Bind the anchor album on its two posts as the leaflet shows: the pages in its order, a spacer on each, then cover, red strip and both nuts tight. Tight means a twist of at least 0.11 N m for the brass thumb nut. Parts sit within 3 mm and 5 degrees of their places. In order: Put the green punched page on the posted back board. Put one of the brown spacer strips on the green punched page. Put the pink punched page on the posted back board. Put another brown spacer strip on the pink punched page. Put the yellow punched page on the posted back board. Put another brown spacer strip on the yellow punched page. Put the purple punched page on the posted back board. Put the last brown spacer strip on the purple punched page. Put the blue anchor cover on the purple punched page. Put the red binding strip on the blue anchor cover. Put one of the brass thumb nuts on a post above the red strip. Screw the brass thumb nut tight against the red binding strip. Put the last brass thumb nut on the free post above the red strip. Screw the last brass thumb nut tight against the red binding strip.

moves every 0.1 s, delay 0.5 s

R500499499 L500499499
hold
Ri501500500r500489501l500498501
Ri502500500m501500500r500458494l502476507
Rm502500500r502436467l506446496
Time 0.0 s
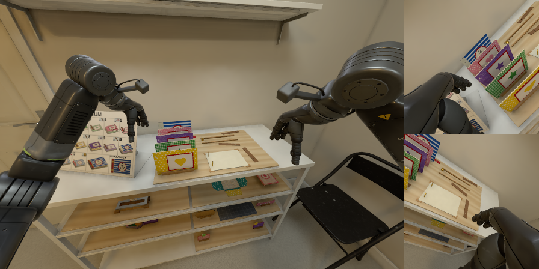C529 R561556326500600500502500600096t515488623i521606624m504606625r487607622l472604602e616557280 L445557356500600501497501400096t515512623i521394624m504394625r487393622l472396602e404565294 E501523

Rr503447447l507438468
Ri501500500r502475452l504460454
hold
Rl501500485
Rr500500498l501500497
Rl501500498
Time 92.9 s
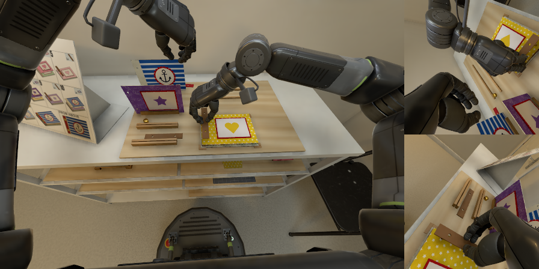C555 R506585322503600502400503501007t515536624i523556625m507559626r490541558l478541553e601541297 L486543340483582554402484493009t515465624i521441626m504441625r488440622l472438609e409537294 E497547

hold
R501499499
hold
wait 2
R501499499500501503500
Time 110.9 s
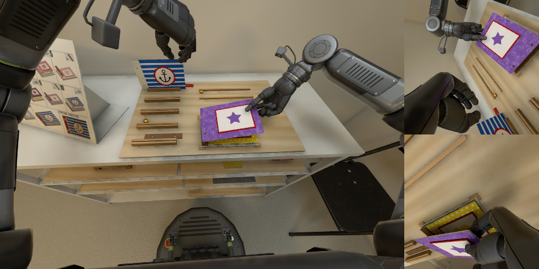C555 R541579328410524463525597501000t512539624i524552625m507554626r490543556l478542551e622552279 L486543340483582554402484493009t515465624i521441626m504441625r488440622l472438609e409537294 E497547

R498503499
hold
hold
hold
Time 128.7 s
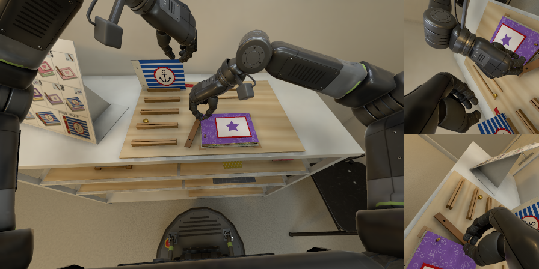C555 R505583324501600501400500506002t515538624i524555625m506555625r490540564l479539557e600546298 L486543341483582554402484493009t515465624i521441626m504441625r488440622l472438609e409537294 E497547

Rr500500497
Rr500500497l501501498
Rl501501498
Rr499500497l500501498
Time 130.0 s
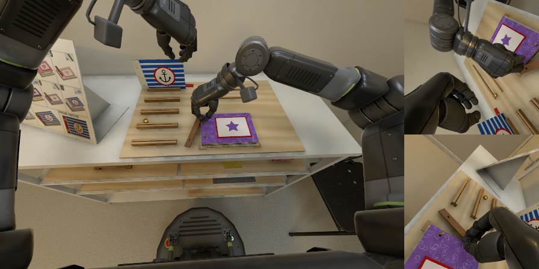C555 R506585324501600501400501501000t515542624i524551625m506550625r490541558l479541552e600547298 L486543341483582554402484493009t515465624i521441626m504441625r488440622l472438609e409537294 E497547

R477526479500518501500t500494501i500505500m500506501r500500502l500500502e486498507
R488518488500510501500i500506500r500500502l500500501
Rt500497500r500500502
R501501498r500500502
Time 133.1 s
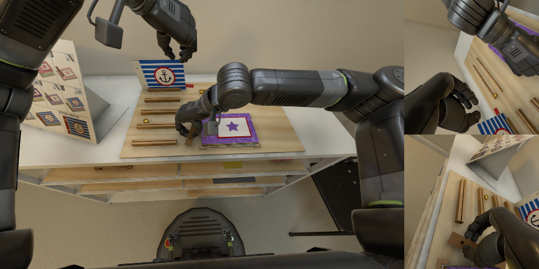C555 R494590313500600500405500531011t516535623i523560625m506561624r490541558l479540553e595543301 L487543341483582554402484493009t515465624i521441626m504441625r488440622l472438609e409537294 E497547

Rt500505498
hold
R500498499
Rt501505499
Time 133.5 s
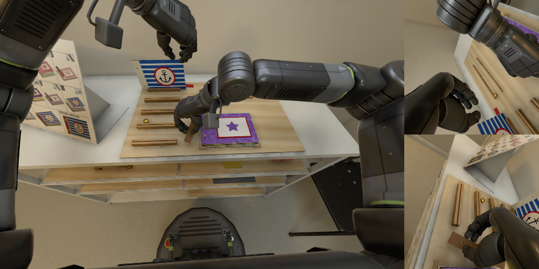C555 R494587313500600500405500531011t516535624i523560625m507561625r490542557l478541552e594542301 L486543341483582554402484493009t515465624i521441626m504441625r488440622l472438609e410537294 E497547

hold
hold
R499503499t500503500i500499500m500498500
R499507499t500500499i500499500m500500501e501500500
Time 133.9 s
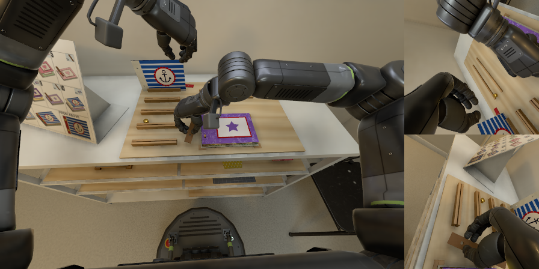C555 R494587313500600500405500531010t515535623i523560625m507561625r490542557l478541552e594542301 L486543341483582554402484493009t515465624i521441626m504441625r488440622l472438609e409537294 E497547

Rt500499500i500501500m500501500e501500500
R500501499
hold
Rt500499500i500502500r500499501l500499501
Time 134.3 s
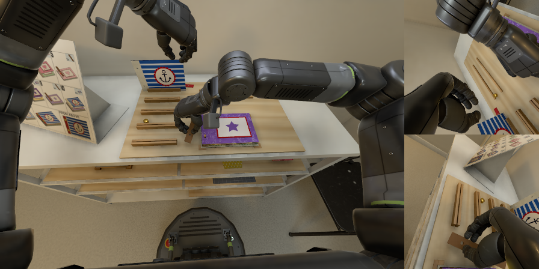C555 R494587313500600500405500531010t515535624i523560625m507561625r490542557l478541552e594542301 L486543341483582554402484493009t515465624i521441626m504441625r488440622l472438609e409537294 E497547

Rt500498500m500501500r500500503l501498503
R502501503500498500500t500502501i500497501m499496501r500498509l501498507
R504505511500494500500t500503500i500499500m499499500r500498507
R505508516500491500500t500501500m500499500r500499505
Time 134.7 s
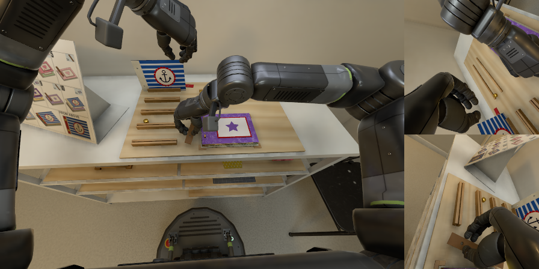C555 R494589313500600500405500531012t515534624i523560625m507562625r490542557l478541552e594542301 L486543341483582554402484493009t515465624i521441626m504441625r488440622l472438609e409537294 E497547

R506510516500491500500t500505500i500495500m500495500
R505510511500494500500i500496500m500496500
R503510505i500495500m500495500
R499507500t500505500i500494500m500495500
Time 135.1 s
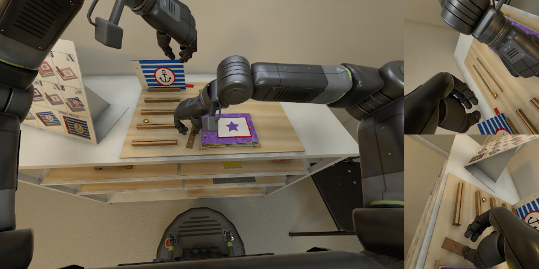C555 R494589313500600500405500530014t515533624i523561625m507562625r490542561l479539555e594542301 L486543341483582554402484493009t515465624i521441626m504441625r488440622l472438609e410537294 E497547

R495504499t500505500m500495500
R492502498t500502500i500498500m500499500
R491501498t500506498i499496498m500497498r500500499
R491501497t501512495i499494497m500494497r500500497l500500497
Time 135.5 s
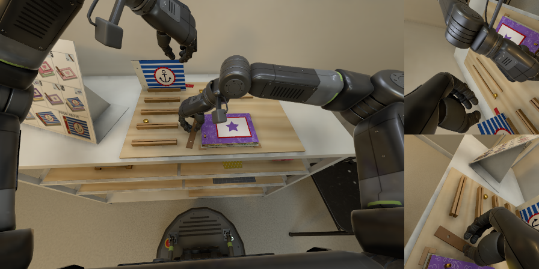C555 R496594320500600500402500519003t515538624i523556626m506556625r490540566l479539559e595547300 L486543341483582554402484493009t515465624i521441626m504441625r488440622l472438609e409537294 E497547

R491501498t502516494i498492497m499492497
R493497498t501512496i499494498m499494498l501500498
R497491499t501505498i499498499m500499499r500500501l501500501
R500484499t500495500i500505500m501505500r500500502l500500502
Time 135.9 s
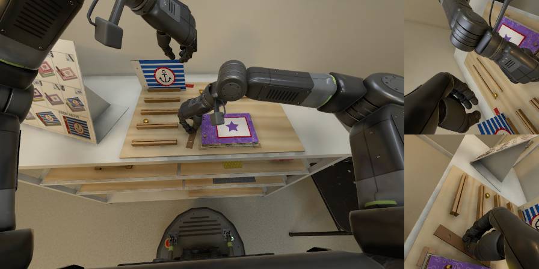C555 R495595320500600500402500519000t515541625i524552626m506552625r490540566l479539559e594548301 L486543341483582554402484493009t515465624i521441626m504441625r488440622l472438609e409537294 E497547

R501481499t500487500i501512501m501512500
R500483498t500488501r500500502l500500502e499490500
Ri500507500e500493500
R500497499
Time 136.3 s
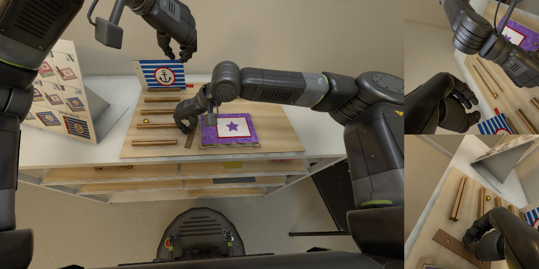C555 R491596320501600500402501519000t515544624i524551625m506551625r490540563l479539557e591548303 L486543341483582554402484493009t515465624i521441626m504441625r488440622l472438609e410537294 E497547

hold
Ri500501500
R501500499t500505500i500497500m499498500
R505504499i500495500m499496500
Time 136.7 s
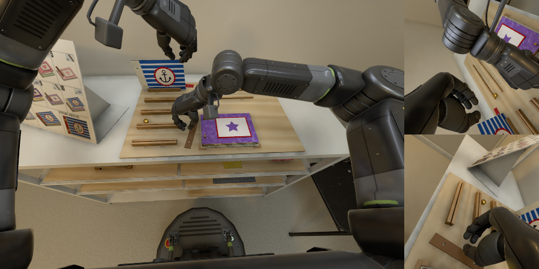C555 R491589319500600500402500519011t515534624i524560626m507560625r490540565l479539559e591544303 L486543341483582554402484493009t515465624i521441626m504441625r488440622l472438609e409537294 E497547

R508509500500501500500t500506500
R509512500t500506500i500495500m500496501
R508512500t500505500i500495500m500496500
R505511500t500506500i500495500m500495500
R501510499i500494500m500494500
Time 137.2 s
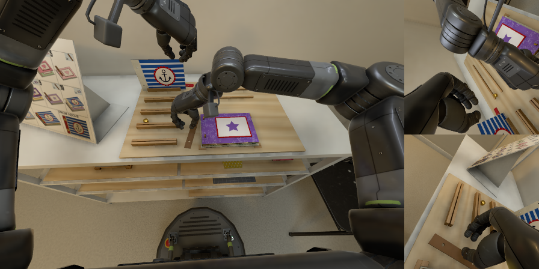C555 R491588319500600500402500519016t515532625i524562625m507562625r490540566l479539560e591543302 L486543341483582554402484493009t515465624i521441626m504441625r488440622l472438609e410537294 E497547

R496506499i500496500
R492502499t500503499i499498499m500499499
R490502499t501508497i499496498m500498498r500500499l500500499
R491501499i500499499r500500498
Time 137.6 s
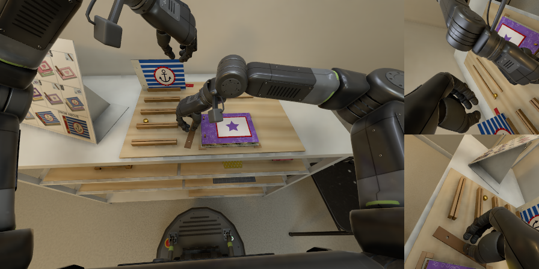C555 R495594320500600500402500520001t515540625i524555626m506557625r490540566l479539560e594547301 L487543341483582554402484493009t515465624i521441626m504441625r488440622l472438609e409537294 E497547

R494495499t501505498m500499500r500500499
R498488499t501501499i501506501m500501500
R501481499t501493500i500508500m500507501r500500501l500500501
R502479499t501489500i501513501m500511501e503487498
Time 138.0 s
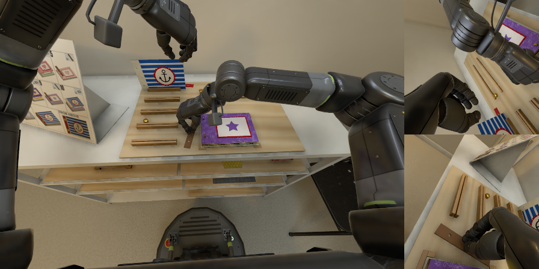C555 R493595320500600500402500520000t515541625i524551626m506552626r490540566l479539560e593548302 L486543341483582554402484493009t515465624i521441626m504441625r488440622l472438609e409537294 E497547

R501485499i500507499
Rt500494500i500508500m500505500
R500499499
hold
